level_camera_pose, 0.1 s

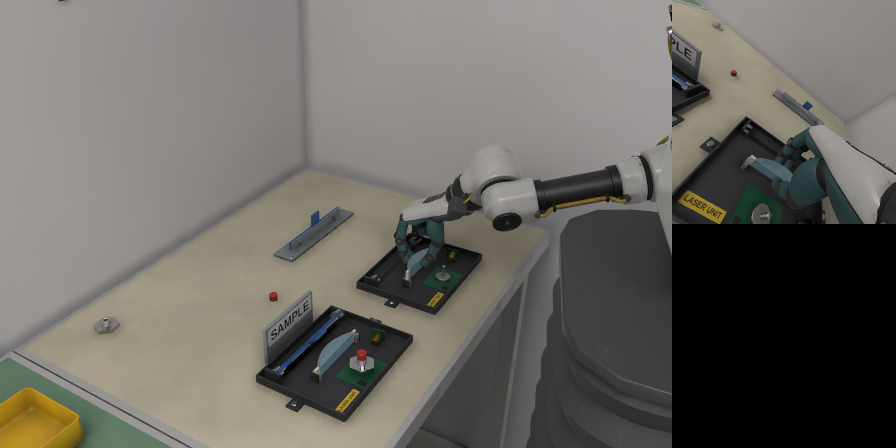R 135 646 1043, -8 100 3, -85 -9 52, 14, tips 14 31 124, 23 60 126, 6 60 126, -10 43 56, -22 42 51. Base. Camera 1477, -1 48 88, 100 1 0
R534661511492600503415491552014t500500500i500500500m500500500r500500500l500500500 B500500500

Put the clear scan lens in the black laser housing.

R534663511491599505415490552000t501508498i499496499m500497499
